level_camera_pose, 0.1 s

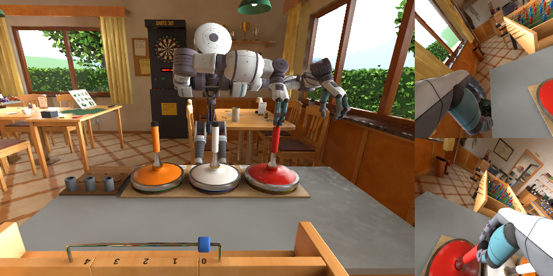R 326 184 882, 0 100 0, -25 0 -97, 24, tips 22 35 153, 30 78 154, 6 81 155. L 606 171 964, 1 100 0, -35 0 94, 50, tips 22 -23 153, 30 -93 155, 6 -94 154. Base. Camera 505, 0 29 96, 100 -1 0
R581546470500600500475500403024t500500500i500500500m500500500 L652543491501600500465500594050t500500500i500500500m500500500 B500500500

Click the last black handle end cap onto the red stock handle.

R581547470500600500475500403009t500517496i500491497m500491496 L652543491501600500465500594051
